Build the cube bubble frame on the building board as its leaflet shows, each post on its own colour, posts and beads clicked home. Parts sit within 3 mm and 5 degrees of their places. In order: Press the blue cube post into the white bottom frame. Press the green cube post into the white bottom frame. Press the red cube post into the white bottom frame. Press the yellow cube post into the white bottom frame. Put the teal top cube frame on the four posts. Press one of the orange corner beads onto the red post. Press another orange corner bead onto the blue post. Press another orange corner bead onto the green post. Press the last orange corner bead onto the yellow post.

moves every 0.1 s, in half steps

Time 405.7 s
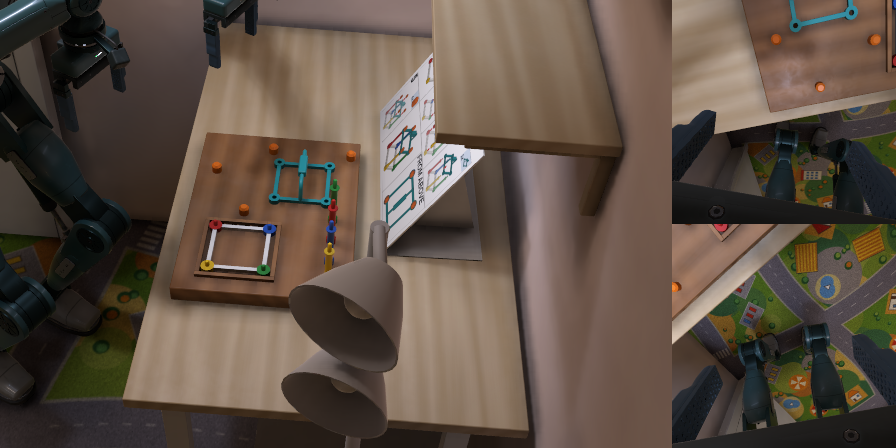C547 R412744534500600500453500412110e358699483 L463749589500600499453499412110e438706659

hold
B501499500
B504495500
B508490500
B513485500
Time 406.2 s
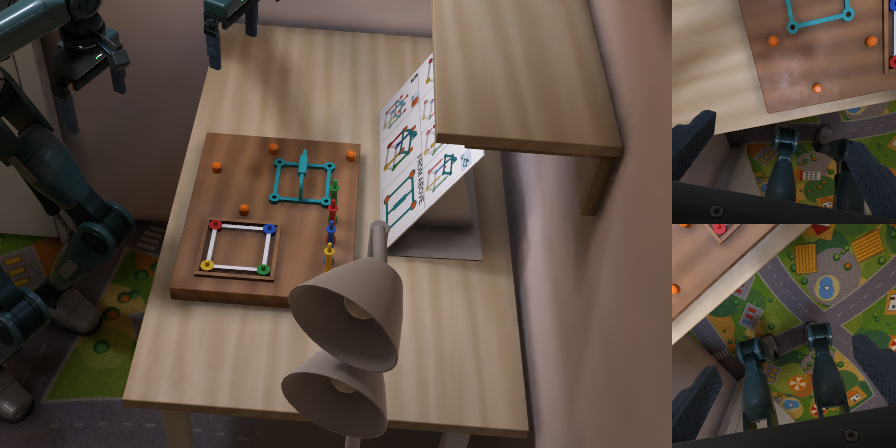C547 R413744532500600499453500412110e358699481 L464749587500600499453499412110e438706657

B516480500
B520476500
B523472500
B526469500
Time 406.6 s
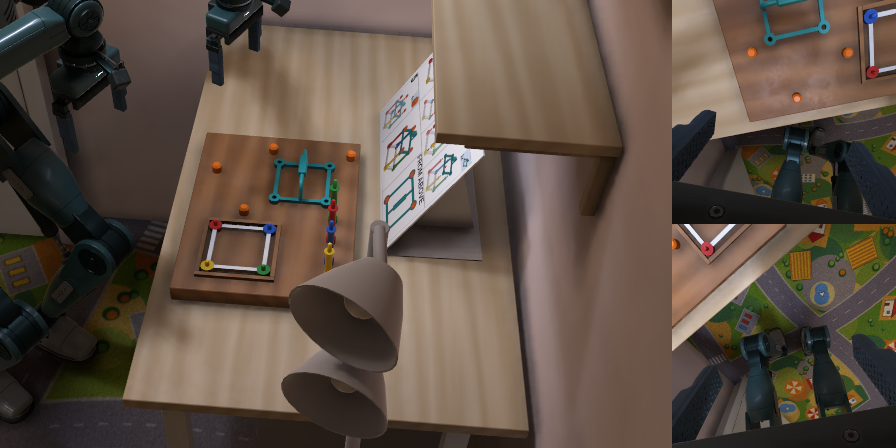C547 R415744520500600499453500412110e361699469 L466749574500600499453499412110e441706644

B528466500
B529464500
B530463500
B531462500
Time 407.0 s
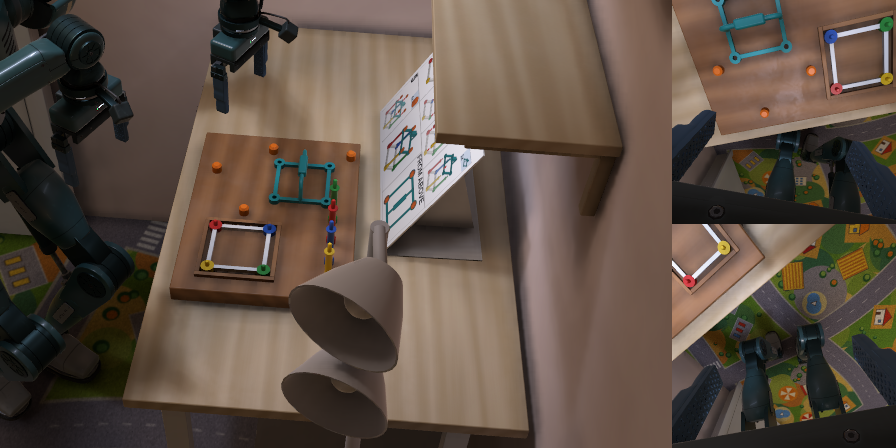C547 R419744501500600500453500412110e364699450 L470749555500600499453499412110e445706625

B532462501
B532463501
B530464500
B528466500
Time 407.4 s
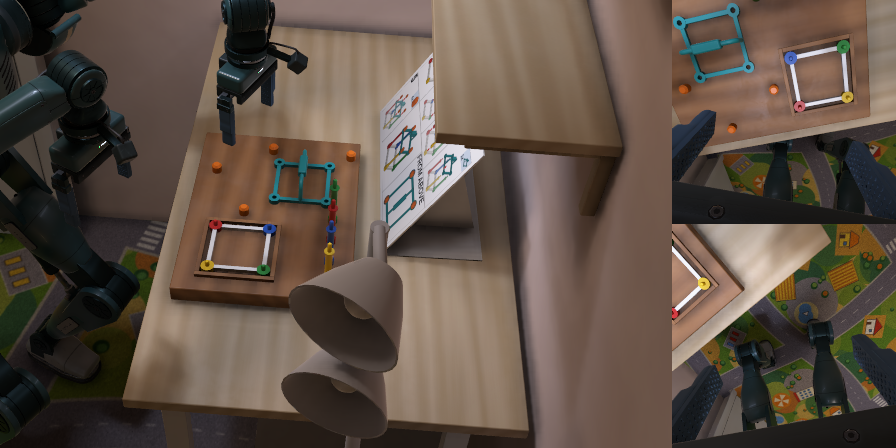C547 R424744480500600500453500412110e369699430 L474749535500600499453499412110e449706605

B526468500
B524472500
B520475500
B517479500
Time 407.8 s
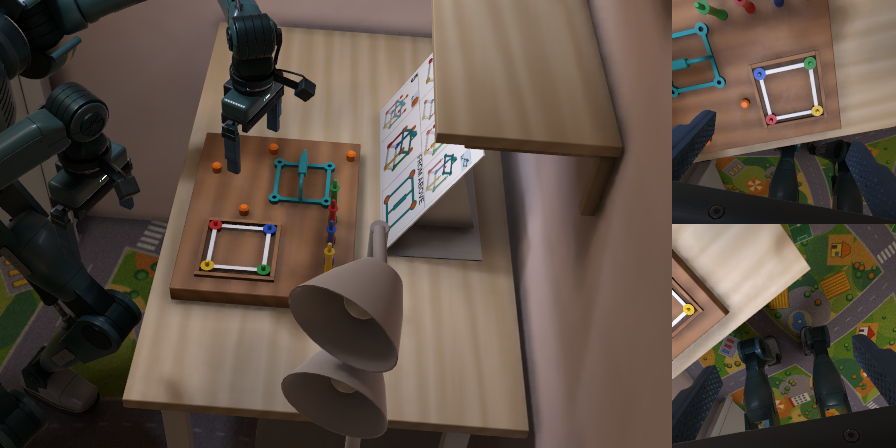C547 R427744465500600500453500412110e372699414 L478750519500600499453499412110e452706590

B513484500
B509489500
B505494500
hold
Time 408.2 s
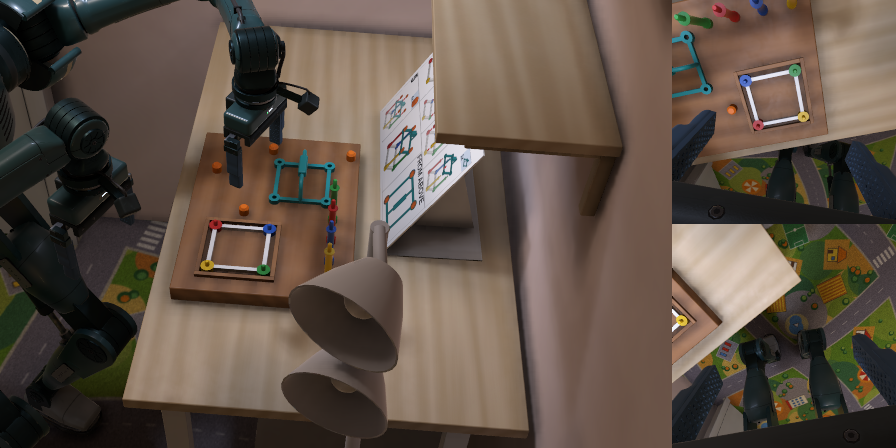C547 R428744458500600500453500412110e373699407 L479749513500600499453499412110e454706583

hold
hold
hold
hold
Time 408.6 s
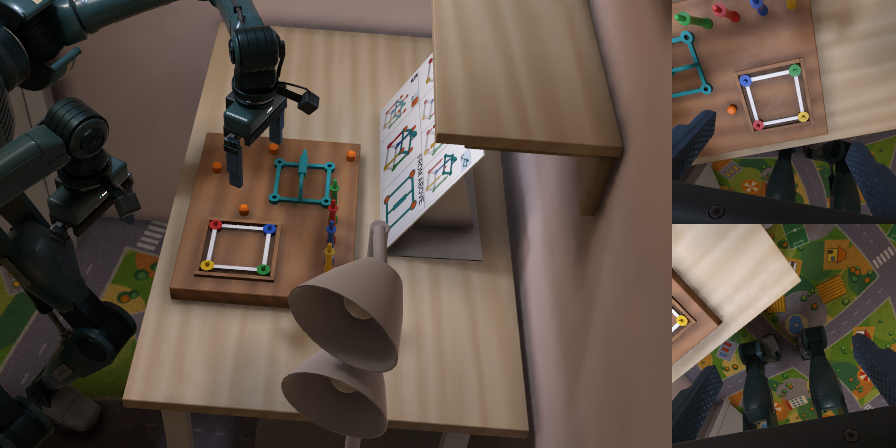C547 R428744458500600500453500412110e373699407 L479749513500600499453499412110e454706583

L515514494500496500460
L528524489500492500460
L528508478500490500460
L519484477500488500460
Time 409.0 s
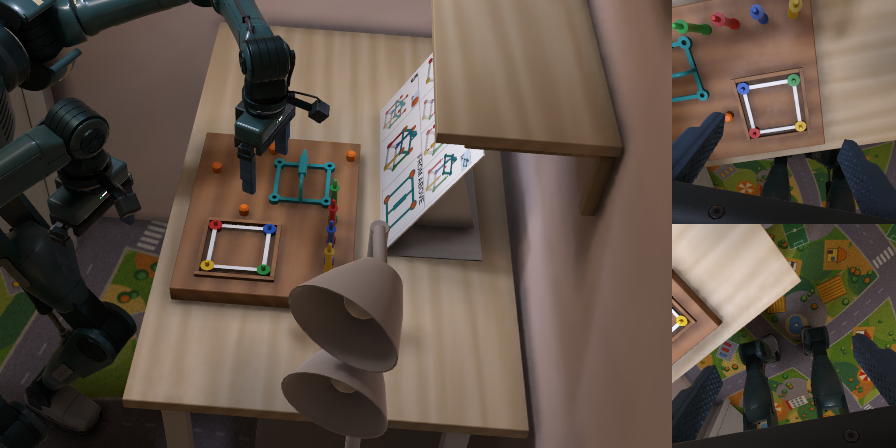C547 R428744458500600500453500412110e373699407 L483752511500600499457499410096e455707580

L516480490500488500460
L525498508500490498460
L538532519500486498460
L549562521500482500464
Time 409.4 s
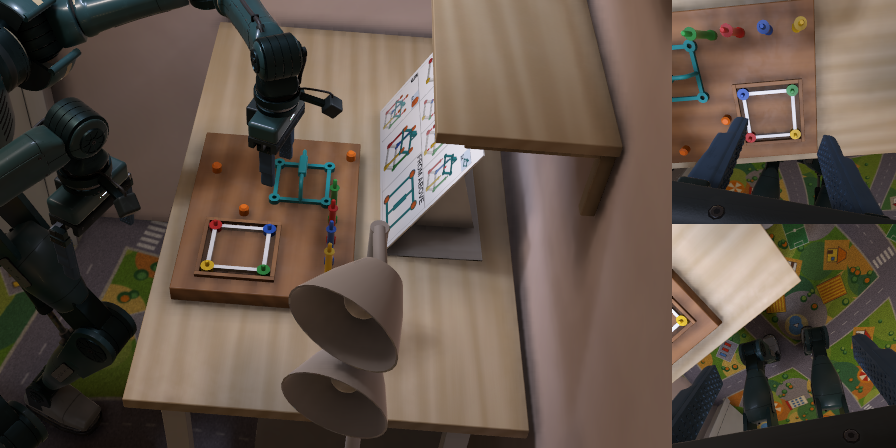C547 R428744458500600500453500412110e373699407 L488752511501600499466499406056e455708578

L554580517500480500500
L555584513500480500500e508534492
L554586509500480500500e508532483
L553584505500480498500e509534477
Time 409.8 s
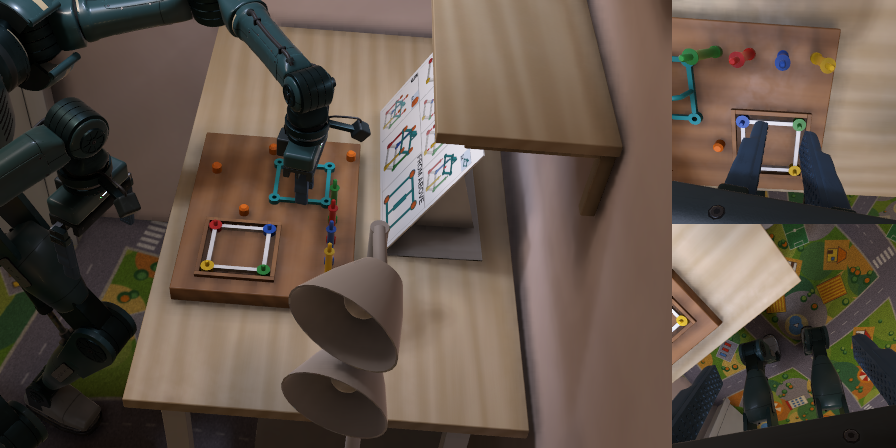C547 R428744458500600500453500412110e373699407 L500769514500600499480499402029e457715576

L548580502500482498500e508538475
L542570502500484498500e508536473
L534556497500488498500e505528472
L527544499501490498500e502520477
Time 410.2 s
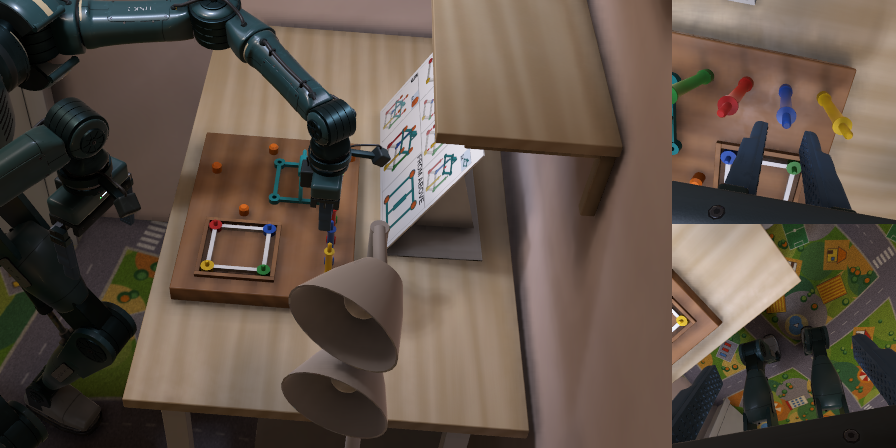C547 R428744458500600500453500412110e373699407 L509784514501600499492499400029e459722570

L514524498500494500500
hold
hold
hold
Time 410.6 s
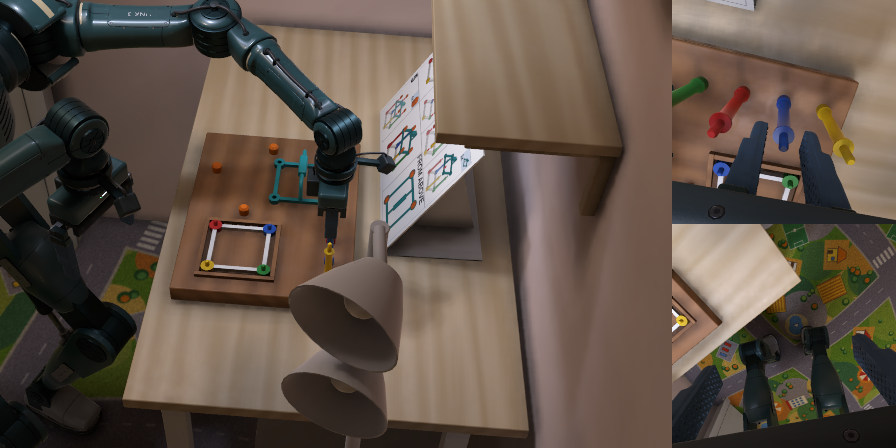C547 R428744458500600500453500412110e373699407 L511787514500600499495499400029e459724568

L500500500500500500472
hold
hold
L500500500
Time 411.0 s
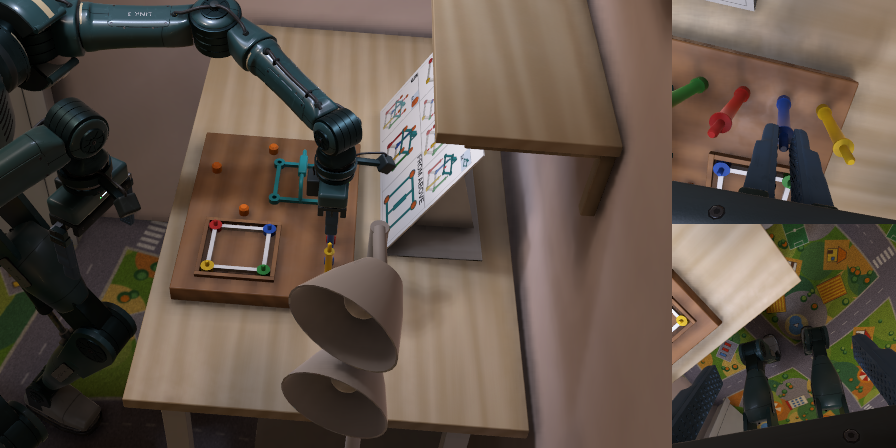C547 R428744458500600500453500412110e373699407 L511787514500600499495499400007e459724568

hold
hold
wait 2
L500478500
L497458503
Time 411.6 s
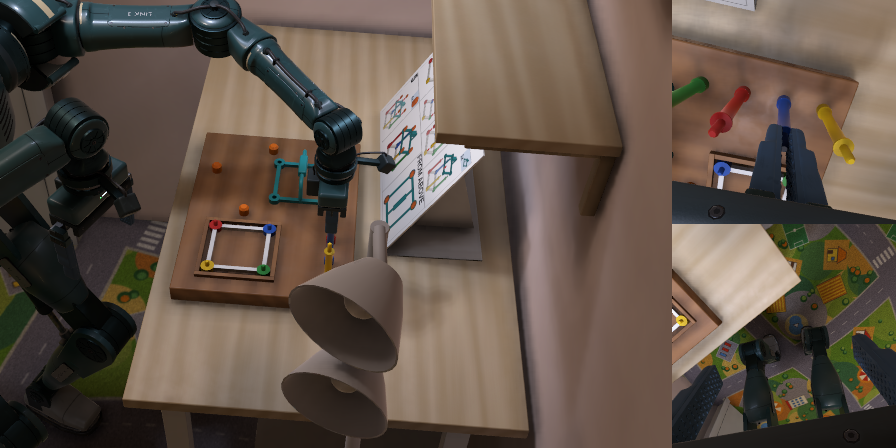C547 R428744458500600500453500412110e373699407 L511786514500600499494499400006e459723568

L481444513
L457448527
L433462544
L415480555e478484599
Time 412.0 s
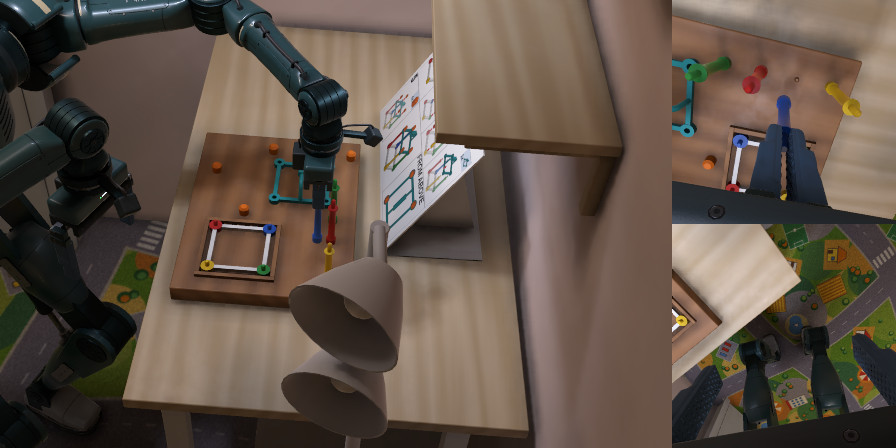C547 R428744458500600500453500412110e373699407 L503776519501600499494499400006e457718580

L408498561e472490598
L414512557e471502586
L434526542e478512559
L461534525e488514532
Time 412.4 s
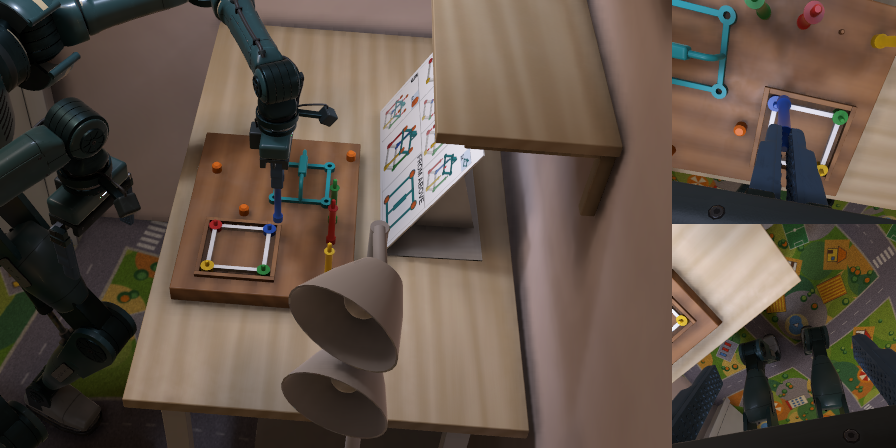C547 R428744458500600500453500412110e373699407 L486777530501600499495499400006e451718598

L482526511e496508509
hold
hold
hold
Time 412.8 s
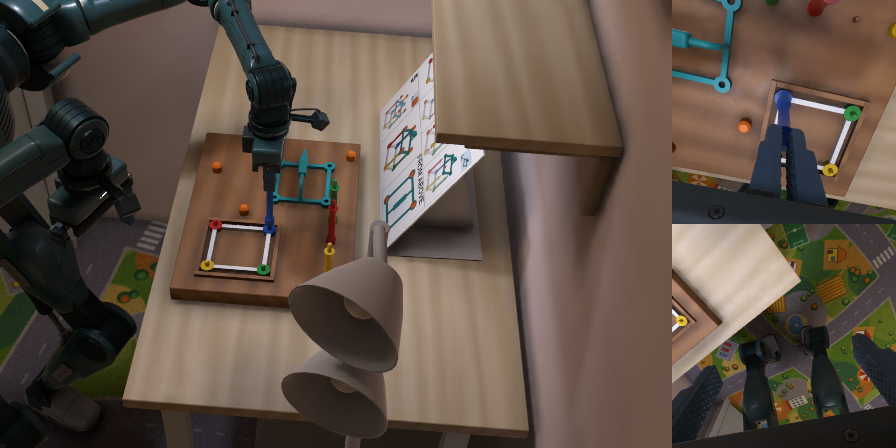C547 R428744458500600500453500412110e373699407 L483781531500600499495499400006e450719599

hold
L500504502
L499506502
L499508502
L498510500
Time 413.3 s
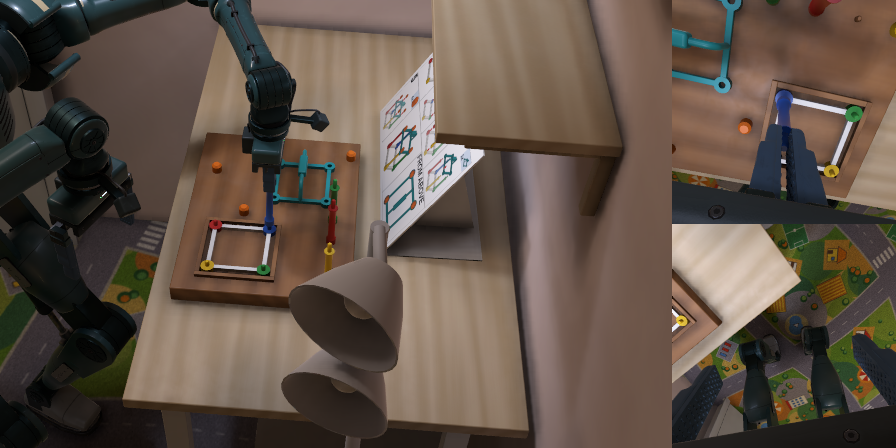C547 R428744458500600500453500412110e373699407 L483782532500600499495499400006e450719599

L500512500
L500512500
L500512500
L500512500
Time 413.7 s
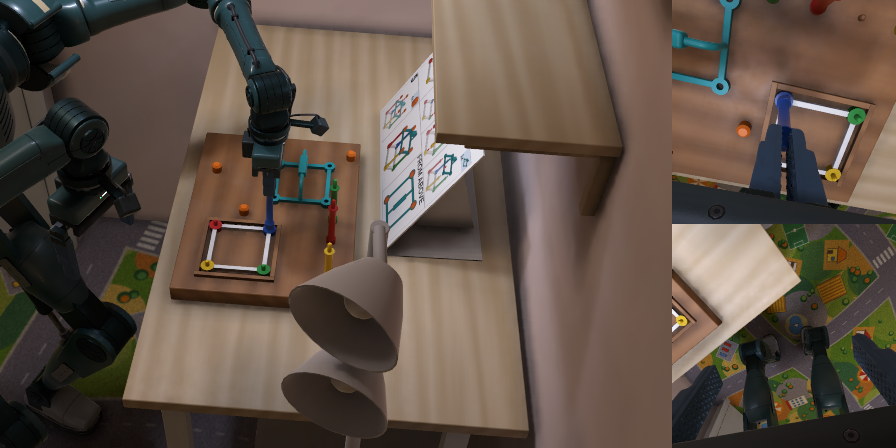C547 R428744458500600500453500412110e373699407 L483784532500600499495499400006e450720599

L500510500
L500510500
L500516500
L500520500
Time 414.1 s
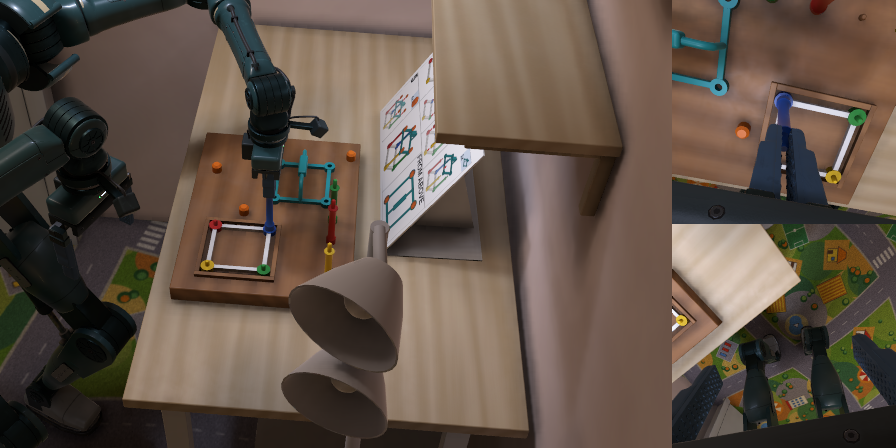C547 R428744458501600500453500412110e373699407 L483785532501600499495499400006e450721599

L500522500
hold
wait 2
L500510500
L500502500500500502511
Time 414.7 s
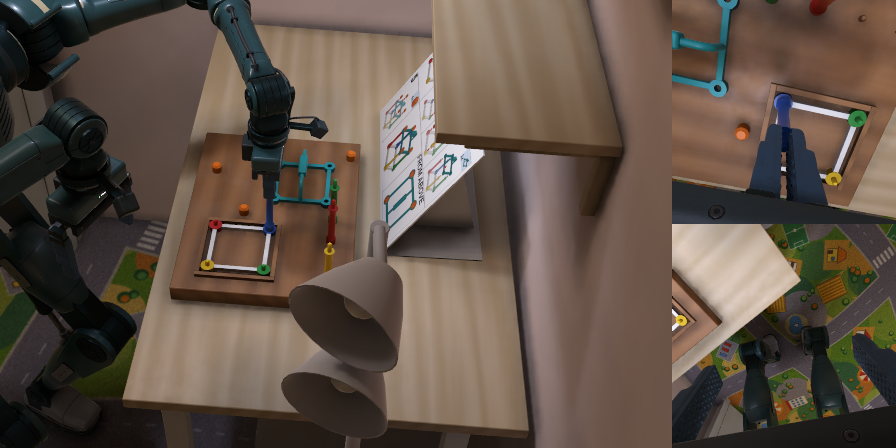C547 R428744458500600500453500412110e373699407 L483785532501600499495499400006e451721599

L500500500
hold
hold
hold
hold
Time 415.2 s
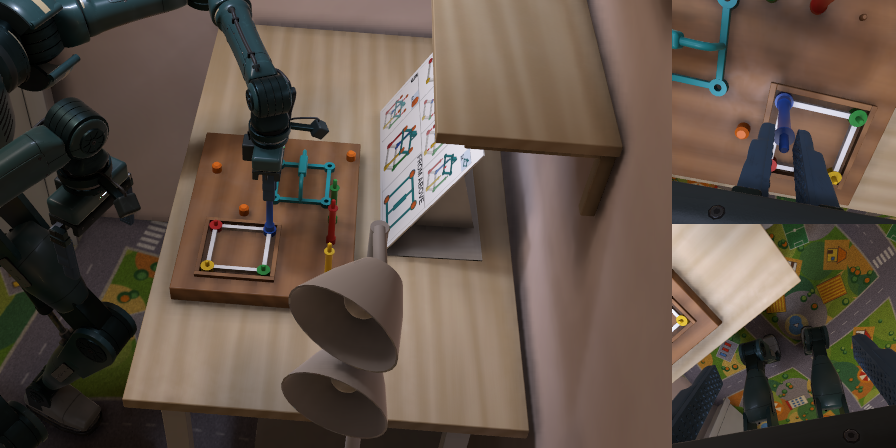C547 R428744458500600500453500412110e373699407 L483785532500600500495500400017e451721599

L500480500500500500511
L502460501
L515440509
L534436518
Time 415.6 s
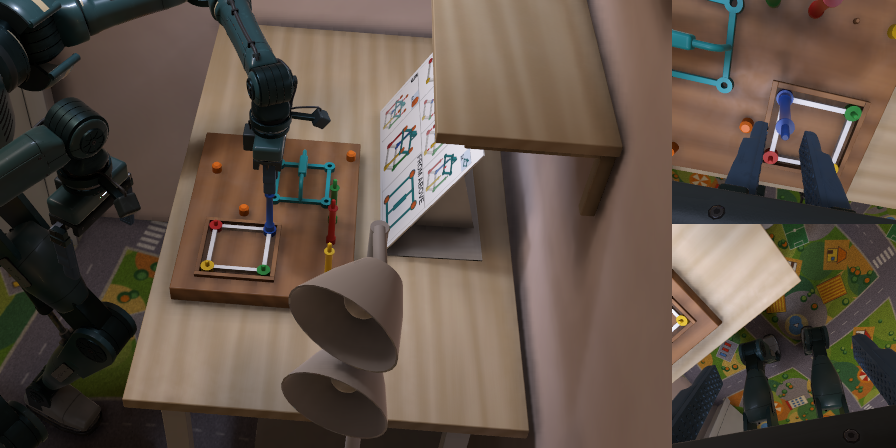C547 R428744458500600500453500412110e373699407 L484778532500600499494499400028e450719599

L559450528e499480496
L576476532
L582512529
L580544521
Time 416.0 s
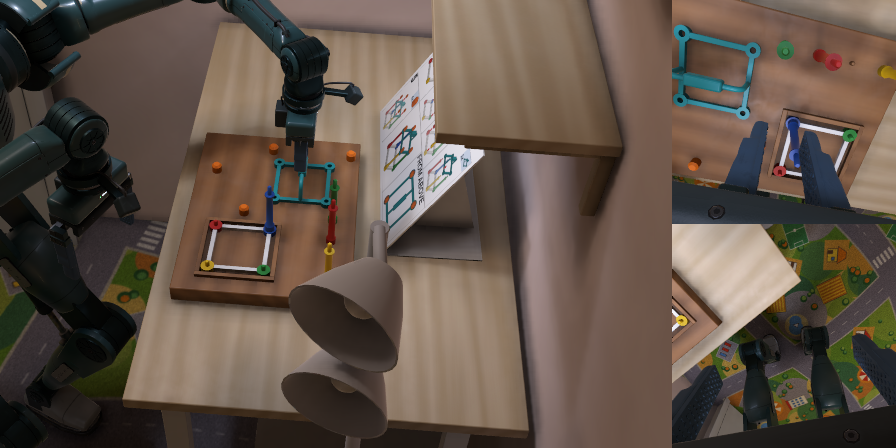C547 R428744458500600500453500412110e373699407 L499772538500600499495499400028e451717597

L569562513501500498500
L557566506
L540558502
L527542499
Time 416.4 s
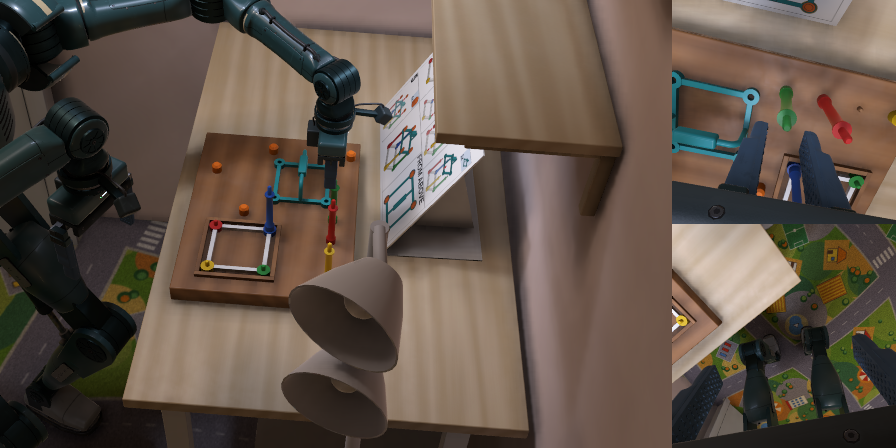C547 R428744458500600500453500412110e373699407 L511785540501600500495500400028e454722590

L514522498
hold
L500502500
hold
hold
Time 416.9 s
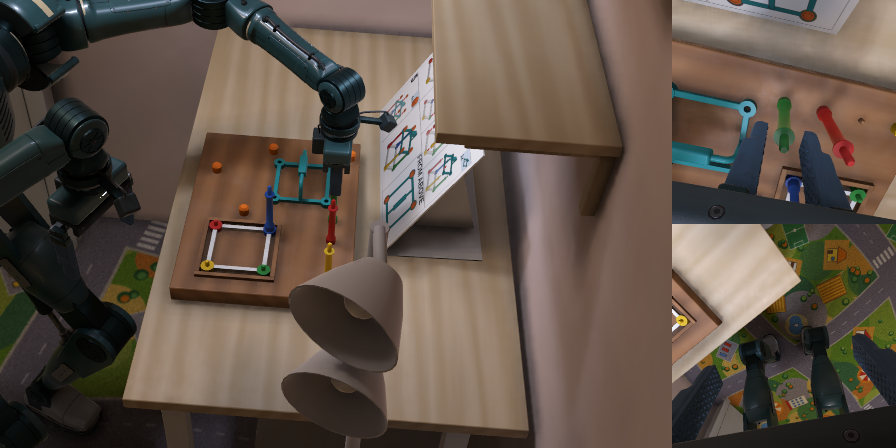C547 R428744458500600500453500412110e373699407 L513787540501600500495500400028e455724589

hold
L500500500500500500472
hold
hold
hold
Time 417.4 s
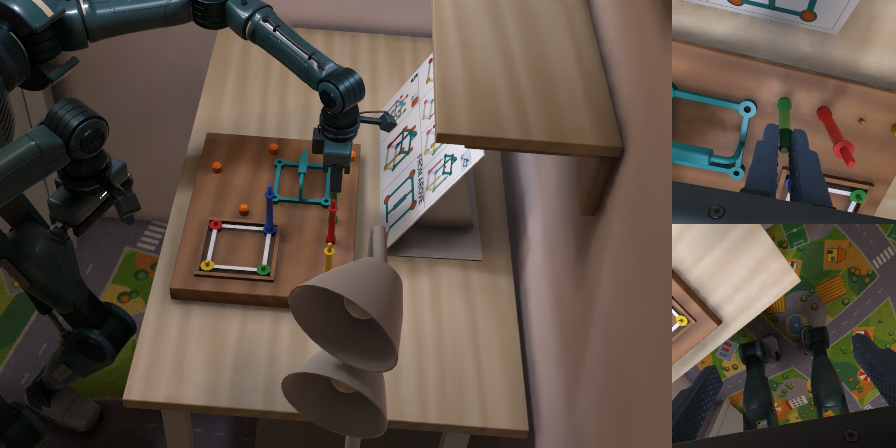C547 R428744458500600500453500412110e373699407 L513787540501600500495500400008e455724589

hold
hold
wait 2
L500478500
L498458499e497476503
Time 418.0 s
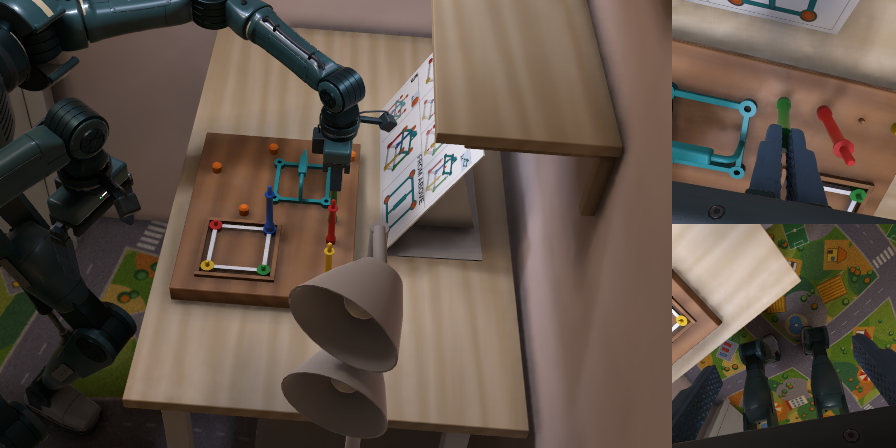C547 R428744458500600500453500412110e373699407 L513786540501600500495500400006e455723589

L482450492
L459456486
L439466472
L427476457
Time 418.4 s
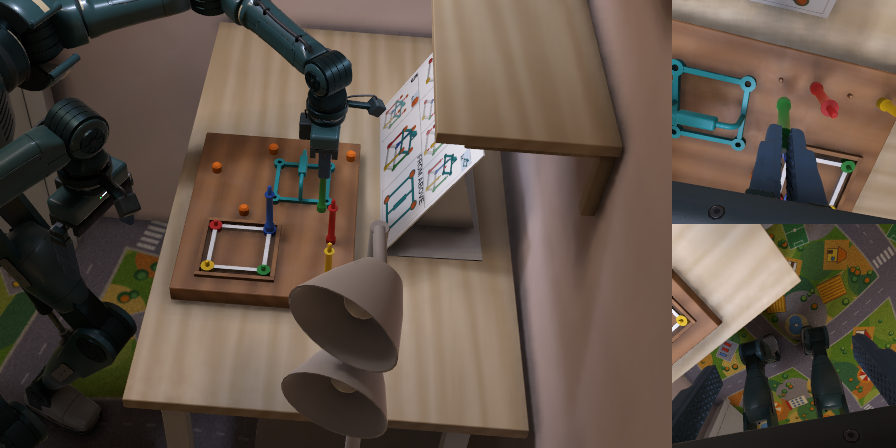C547 R428744458500600500453500412110e373699407 L505777537502600500495500400006e453719592

L423486443
L428492436
L434498428e509490471
L443504422e512488458
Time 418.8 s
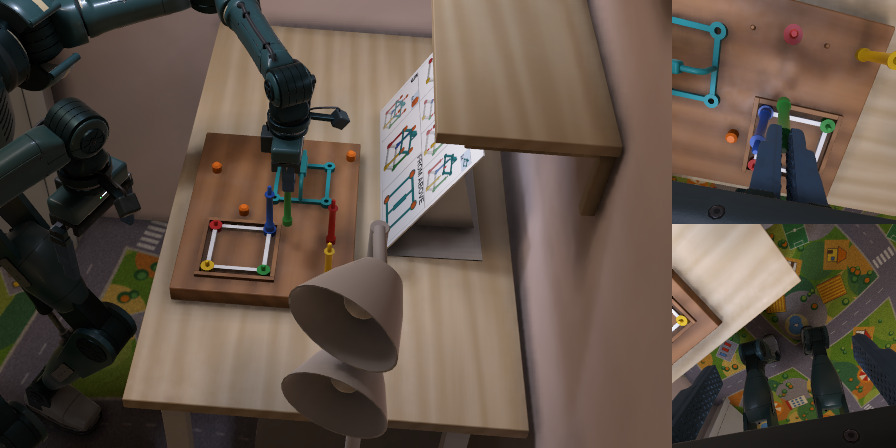C547 R428744458500600500453500412110e373699407 L490775524501600500495500400006e454717590

L454512419e515494445
L466520424e514502443
L479526443
L489526466
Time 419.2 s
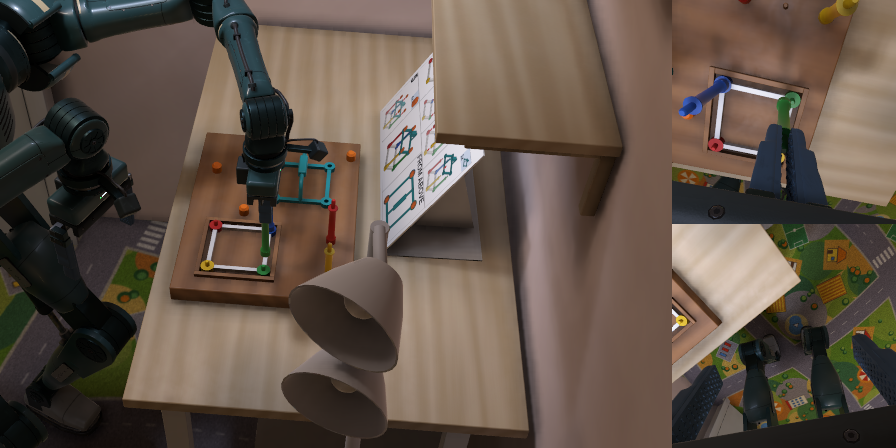C547 R428744458500600500453500412110e373699407 L483778508501600500495500400006e457717579

L498516486
L501506496
L500500500
hold
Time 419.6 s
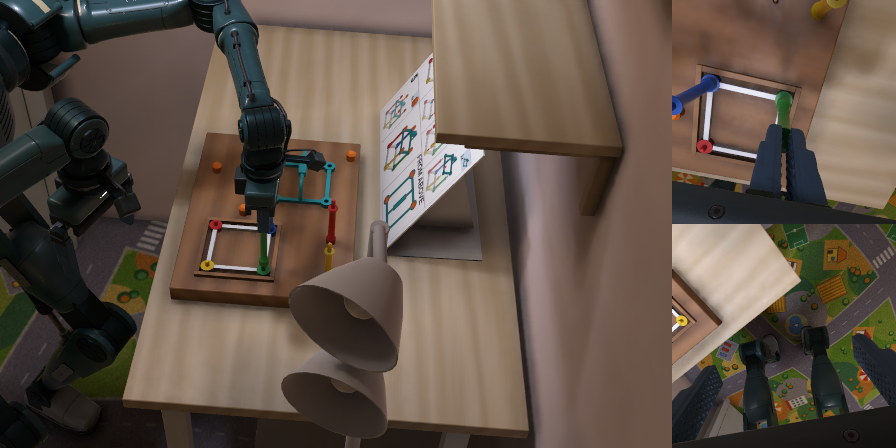C547 R428744458500600500453500412110e373699407 L482781506501600500495500400006e457718577

hold
L500502500
L498506500
L498508500
